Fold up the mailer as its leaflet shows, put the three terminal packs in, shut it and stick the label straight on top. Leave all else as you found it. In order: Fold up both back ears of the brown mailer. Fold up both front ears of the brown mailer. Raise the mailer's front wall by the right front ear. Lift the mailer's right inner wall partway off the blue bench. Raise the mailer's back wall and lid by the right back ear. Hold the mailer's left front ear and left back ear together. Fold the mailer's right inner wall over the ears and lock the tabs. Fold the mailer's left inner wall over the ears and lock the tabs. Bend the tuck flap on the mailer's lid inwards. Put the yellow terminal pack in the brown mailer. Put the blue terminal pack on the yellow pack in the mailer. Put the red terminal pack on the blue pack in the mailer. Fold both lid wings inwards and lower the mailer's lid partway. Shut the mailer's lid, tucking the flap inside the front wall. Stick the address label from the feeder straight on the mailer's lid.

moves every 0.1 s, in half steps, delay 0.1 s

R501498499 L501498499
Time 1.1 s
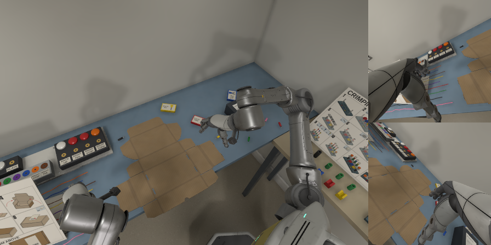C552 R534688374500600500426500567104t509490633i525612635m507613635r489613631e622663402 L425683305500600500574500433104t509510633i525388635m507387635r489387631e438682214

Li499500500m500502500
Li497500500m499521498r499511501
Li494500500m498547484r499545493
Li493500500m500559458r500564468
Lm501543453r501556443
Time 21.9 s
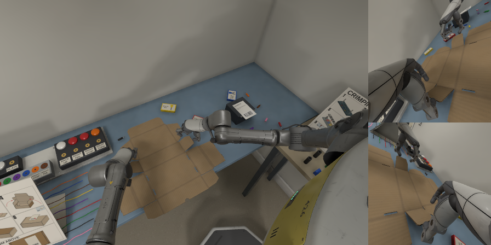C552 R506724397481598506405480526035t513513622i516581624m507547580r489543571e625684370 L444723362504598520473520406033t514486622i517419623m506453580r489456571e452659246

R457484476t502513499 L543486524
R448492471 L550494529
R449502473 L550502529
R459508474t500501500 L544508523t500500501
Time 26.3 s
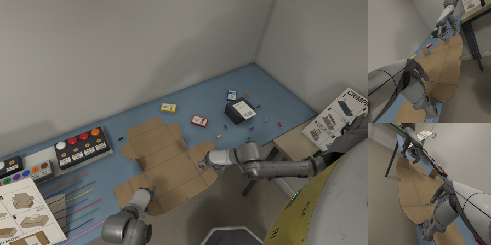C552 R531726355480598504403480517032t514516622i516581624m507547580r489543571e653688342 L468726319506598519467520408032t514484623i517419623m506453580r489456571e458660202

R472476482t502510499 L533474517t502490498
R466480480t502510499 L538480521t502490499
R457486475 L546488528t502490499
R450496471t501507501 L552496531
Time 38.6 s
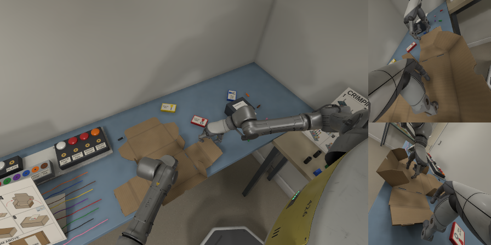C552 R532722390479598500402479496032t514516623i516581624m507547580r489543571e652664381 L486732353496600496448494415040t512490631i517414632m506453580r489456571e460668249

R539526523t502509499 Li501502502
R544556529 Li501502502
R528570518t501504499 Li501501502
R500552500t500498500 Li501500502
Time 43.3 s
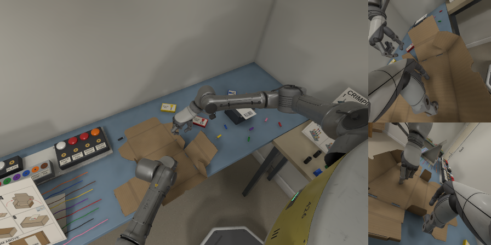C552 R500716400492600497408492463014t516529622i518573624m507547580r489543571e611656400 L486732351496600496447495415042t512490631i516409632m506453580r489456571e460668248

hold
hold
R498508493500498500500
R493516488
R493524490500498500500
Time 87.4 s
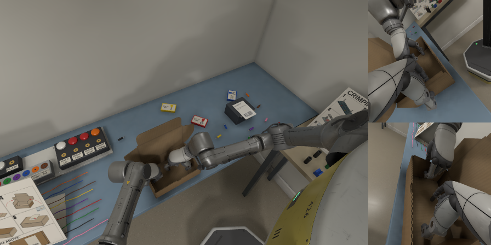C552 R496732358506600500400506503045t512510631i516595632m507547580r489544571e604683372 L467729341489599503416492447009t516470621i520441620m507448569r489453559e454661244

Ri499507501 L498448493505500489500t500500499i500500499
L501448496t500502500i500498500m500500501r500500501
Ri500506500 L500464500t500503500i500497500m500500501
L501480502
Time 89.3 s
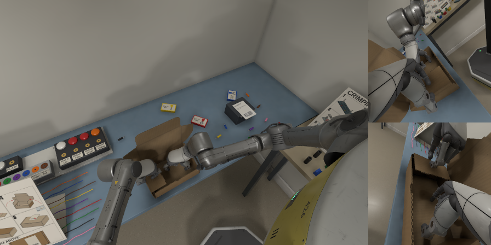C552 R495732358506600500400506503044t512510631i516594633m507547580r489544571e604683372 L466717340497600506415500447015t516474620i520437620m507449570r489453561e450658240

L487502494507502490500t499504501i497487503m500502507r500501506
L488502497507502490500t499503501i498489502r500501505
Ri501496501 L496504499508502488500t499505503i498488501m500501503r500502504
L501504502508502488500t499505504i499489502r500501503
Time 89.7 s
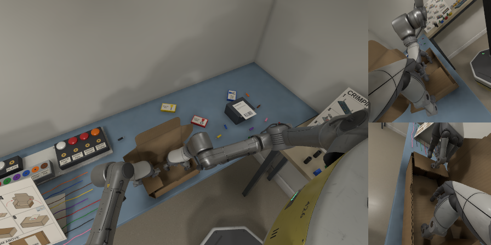C552 R495732358506600500400506503044t512510631i516594632m507547580r489544571e604683372 L464718339504599511415509448027t515480622i517419624m507452579r489456568e451658238

Ri501495501 L505504504508502488500t499505503i499494501
L507504504508502488500i500501501
L507504504508500488500i501505500
Ri501494501 L509508505505500489500t500497498i501508498
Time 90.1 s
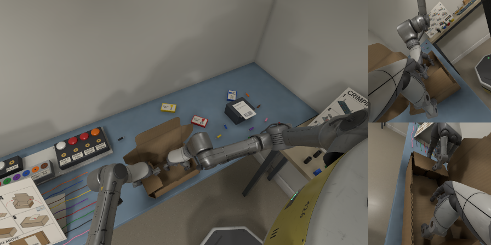C552 R495732358506600500400506503044t512510631i516594632m507547580r489544571e604683372 L465718340513598517416520450038t513486626i515410625m507453580r489457571e452660238

L514516508501500498500t500498499i501509498
L520522512493500509500t500499500
Ri501494501 L514520508488498521500i501505500
Ri501493501 L507514504481498530500t500496501i500502500e487482517
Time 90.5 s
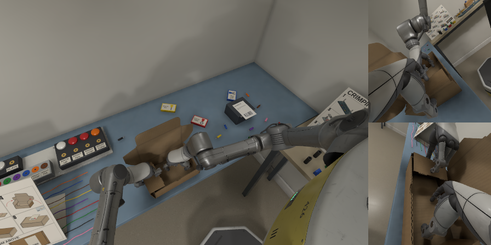C552 R495732358507600500400507503044t512510631i516593632m507547580r489544571e604683372 L467722341515597517416522450033t514485625i517419623m507453580r489457571e454662240

L504512501480498534500t500493500i500503499m500500499r500500499
L502514499478496535500t500494500m500500498r500500498
Ri501492501 L501516498478496535500t500493498i500505500m500500497
L501520496478498535500t500493498r500500498
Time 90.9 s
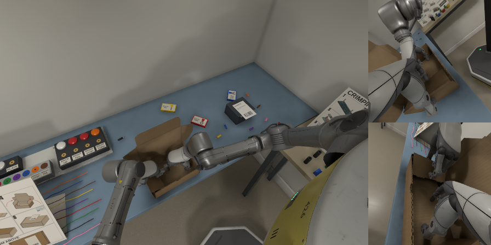C552 R495732358506600500400506503044t512510631i516594632m507547580r489544571e604684372 L468723342493600504415496447030t514483626i517421621m507453579r489456570e452659244

Ri501491501 L499522496477498537500t500492498i500506502m500500498r500499498
Ri501490501 L500514500477498537500t500496499
L502512501480496536500t500499498
L504516501480496534500
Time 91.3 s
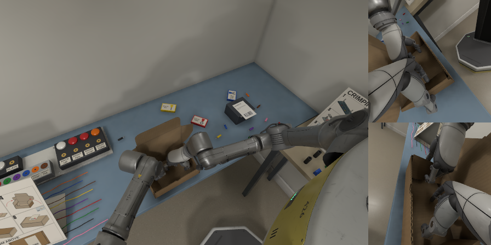C552 R495732359506600500400506503043t512510631i516593633m507547580r489544571e604684372 L467726341468594488421467449021t515476624i517425622m507453576r489456568e452658251

L504522499484498527500t500502498i499495501m500500504r500501504
L502522501488500520500t500499499i499498501
Ri501490501 L499516498t501493499i501504500m500500502r500501502
L497504497t501493499i501507499m500500499r500500499
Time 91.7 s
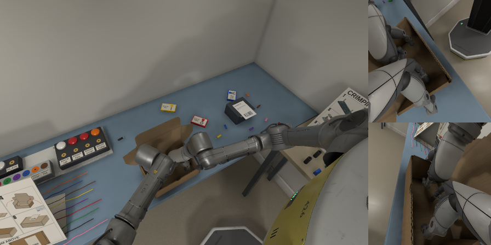C552 R495732358506600500400506503044t512510631i516593633m507547580r489544571e604684372 L466730340451584477430447452023t515478622i517423623m507453579r489456571e455658259

Lt501492499m500500497r500500497
L499502498t500494499i501507498
L499500498t500494499i501508497m500500498
Ri501490500 Lt500494500i501509497m500500498r500499498
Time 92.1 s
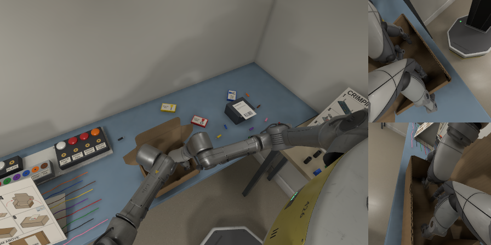C552 R495732358506600500400506503043t512510631i516593633m507547580r489544571e604684372 L466731340450583476431445453018t516474622i517424624m507453577r489456569e455658259

L499498498t500493499i502511496
Lt500493499i502512496
Lt499494499i502513495m500500499
Ri501490500 Lt499494499i502514494r500500499
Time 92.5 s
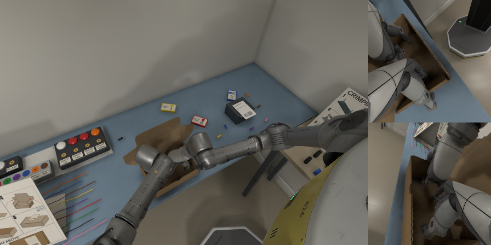C552 R495732359506600500400506503043t512510631i516592633m507547580r489544571e604684372 L465730340450584476431445453015t516471621i517424624m507453575r489456567e455658259

Lt499494499i502515494
Ri501489500 Lt499493498i503516493m500500499
L498498499t499492498r500500499
Ri501489501 L497500497t499491498m500499498
L493502494t499491498i503517492m500499497r500499498
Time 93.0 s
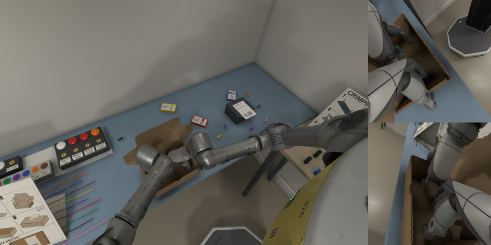C552 R495732359506600500400506503043t512510631i516592632m507547580r489544571e604684372 L465731340450584476431445453014t516470621i518425624m507453574r489456566e455658259

L491506493t499492499i503518492m500500497r500499497
L491506493t498495499i502516492m500500497
Ri501488500 L491506493t498497500i502515493m500500497r500499497
Ri501487500 Lt498498500
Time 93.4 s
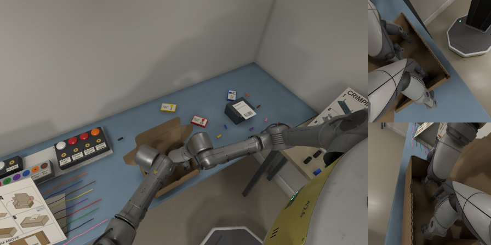C552 R495732358506600500400506503044t512510631i516594633m507547580r489544571e604684372 L464731340450583477431445453012t517467621i518425624m507453571r489455563e455658259

Lt498498500i502514494m500499498r500499498
Ri501486500 L493506494t498498500i502513494
Lt498498500
Lt498498500
L495504495t499499500i501508497
Ri501486500 L501498498i500501500
L502490499503500497500t500498500i500505498m500502512r500503511
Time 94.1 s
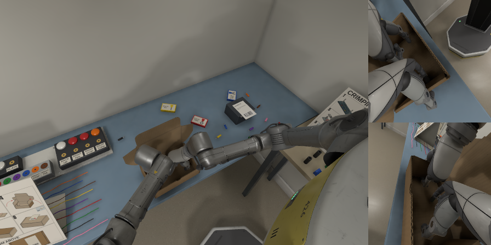C552 R495732359506600500400506503044t512510631i516593633m507547580r489544571e603684372 L464731340450583476431445453014t517469622i518425624m507451568r489453560e455658259

Ri501486500 L501480498508500488500t500493498i501511496m500502509r500503508
L499472498512502480500t501489497i503517493m500500504r500501503
L496466499515502477500t500490497i503520492m500500497
L494468498517500476500t500494498m500500497
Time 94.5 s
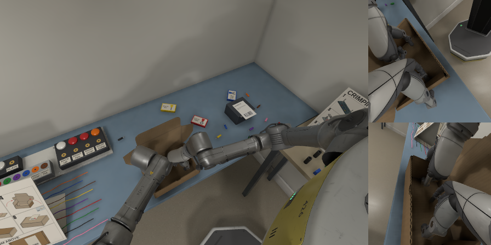C552 R495732358506600500400506503042t512510631i516590632m507547580r489544571e603684372 L465729339456588480427452452012t517465621i517419626m507453576r489456568e453658255

L488480497520496472500t500492498i502521492m500500497r500499497
Ri500489501 L485494496523494469500t500492497m500500497
Ri500490501 L485504496521496469500t500490497m500500497r500499497
Ri500493501 L488508497520498474500t501490497m500500497r500499497
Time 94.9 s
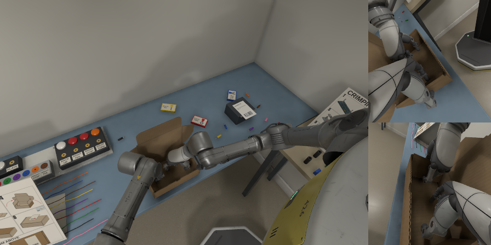C552 R495732358506600499400506503041t512510631i517588632m507547580r489544571e604684372 L465728339473596490420473447017t517467622i517419627m507450573r489455563e452658248

L494510500516500482500t501488496
Ri500497501 L494514498510500488500t501488497i502520491
Ri500497500
Ri500497500 L492510498t501487498i502516492m500502500
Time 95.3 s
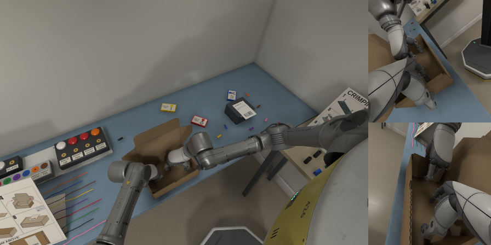C552 R495732358507600500400507503041t512510631i516587633m507547580r489544571e604684372 L465730340485599499417487446019t516470621i517422627m507448570r489453560e452660244

Ri500498500 L492510498504496495500
Ri500498501
Ri500499501 L493504496t501492499i501509496m500501500
Ri500500501 L496492499505500491500t500498500i500501500m500500501r500500501
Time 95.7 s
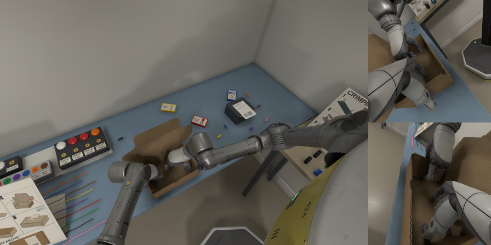C552 R496732358507600500400507503041t512510631i516588632m507547580r489544571e603684372 L465730340485599499417487446019t516471621i518423626m507448569r489453559e452660244

Ri500501501 L498478499509502484500t500501500i500499500
L496458499515502475500t500500501i499493500m500503505r500502505
Ri500503502 L495450496521500470500t501493499i500505498m500505509r501503510
Ri500505502 L491464495522500467500t502484496i502521494m500504505r500502506
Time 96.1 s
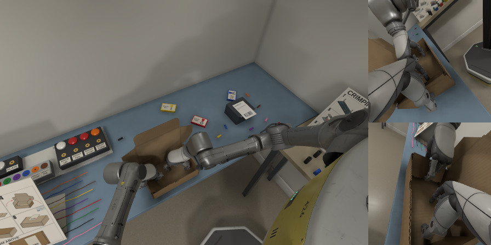C552 R495732358507600499400507503041t512510631i517587632m507547580r489544571e603684372 L465728340491600502416494447025t516473622i517416628m507448570r489453560e452659242

Ri499506502 L491486495519502470500t503472491i504537488m500502499r500500501
Ri499506502 L492498498514500481500t504465486i506544482r500500497
Ri499507501 L496504501t504466486i506545482m500500497r500500497
Ri499508501 L498508501t503469488i505544483m500500497r500499497
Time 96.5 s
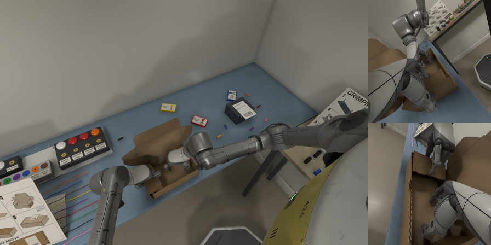C552 R495732358507600500400507503041t512510631i517588633m507547580r489544571e604684372 L465724339513598516416519449027t516474623i517407628m507453574r489455566e452661238

L498512499t503470488m500500497r500499497
Ri500508501 L496516499500498500500t503470489m500500497r500499497
L496518499498498501500t503471489m500500497r500499497
Ri501506501 L496522499t503471489m500499497
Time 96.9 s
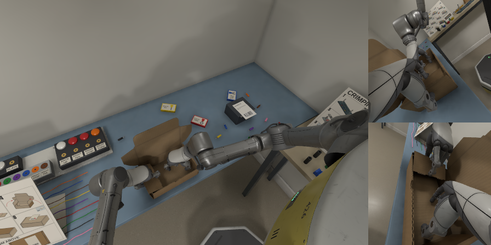C552 R496732359507600500400507503043t512510631i515591633m507547580r489544571e604683372 L464725339513598517416520449026t516472622i514406627m507453571r489455563e453661239

L497526497497498503500t503471489
L497530495494498507500t502472490i508545486
Ri502503501 L499530496493498509500t503470488i507545487
L499532496493498509500t503470489
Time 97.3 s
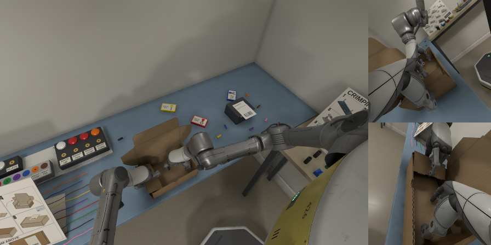C552 R496732359507600500400507503044t512510631i515595633m507547580r489544571e604684372 L464726339511598516416518449026t516470621i515404624m507452568r489454560e453661239

Ri503501501 L499534496493500509500t503471489i506546489
Lt503471489
Ri503499501 Lt503471489i507546490
Lt503472489
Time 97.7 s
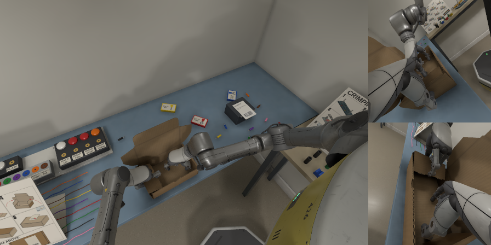C552 R496732359506600500400506504045t512510631i515595632m507547580r489544571e604684372 L463726339508599515416515448025t517469621i517403623m507451567r489454560e453661239

Ri503499501 Lt503472489
Ri504498501 L501530496t502476491i504537494m500500501
L504508501496502501500t501489497i502518500
Ri504497502 L507478506499504498500t500499500i501500501
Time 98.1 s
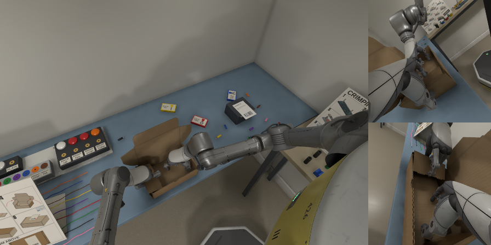C552 R496732359506600500400506504044t512510631i515595632m507547580r489544571e604684372 L463726339508599515416515448026t517469621i515403623m507451567r489454560e453661240

Ri503497502 L508470508501504496500t500500499i501498501
L510476509503502497500t500499499i501497500m500500499
L511488505503500497500i500499501
L512498503t500503501i500512501m500502509r500503508
